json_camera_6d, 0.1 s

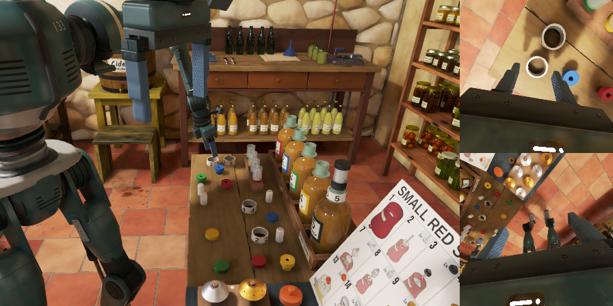R -74 -72 464, -3 89 45, -51 38 -77, 110. L -72 -11 1336, 21 82 54, 44 42 -79, 59. Base. Camera 655, 3 -89 -45
{"right": {"position": [-0.074, -0.072, 0.464], "rotation": [0.861, 0.250, -0.443, -0.508, 0.377, -0.774], "gripper": 0.110}, "left": {"position": [-0.072, -0.011, 1.336], "rotation": [0.873, -0.402, 0.275, 0.442, 0.416, -0.795], "gripper": 0.059}, "base": [0.000, 0.000, 0.000]}

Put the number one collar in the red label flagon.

{"right": {"position": [-0.074, -0.072, 0.464], "rotation": [0.861, 0.250, -0.443, -0.508, 0.377, -0.775], "gripper": 0.110}, "left": {"position": [-0.068, 0.012, 1.345], "rotation": [0.873, -0.402, 0.275, 0.442, 0.416, -0.795], "gripper": 0.059}, "base": [0.000, 0.000, 0.000]}
